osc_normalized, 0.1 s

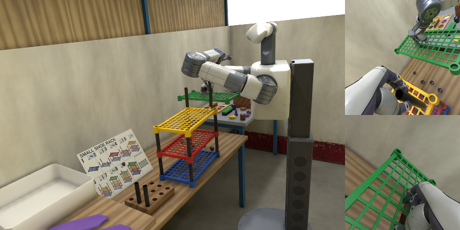R 481 -450 352, 0 0 -100, 96 -28 0, 32, tips 16 14 124, 16 76 125, 6 45 62, -10 43 56, -22 42 51. L 386 -144 498, 0 0 -100, -73 68 0, 14, tips 14 -30 124, 23 -59 125, 6 -59 125, -10 -43 56, -22 -42 51. Base. Camera 50 1474 848, 33 -89 -30, -94 -32 -10

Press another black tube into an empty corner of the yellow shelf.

[0.000, 0.000, 0.000, 0.000, 0.000, 0.000, 0.64, 0.000, 0.000, 0.000, 0.000, 0.000, 0.000, 0.000, 0.000, 0.000, 0.000, 0.000, 0.000, 0.000, 0.000, 0.000, -0.021, -0.041, -0.002, -0.004, 0.003, -0.013, 1.00, 0.000, 0.000, 0.000, 0.000, 0.000, 0.000, 0.000, 0.000, 0.000, 0.000, 0.000, 0.000, 0.000, 0.000, 0.000, 0.000, 0.000, 0.000]
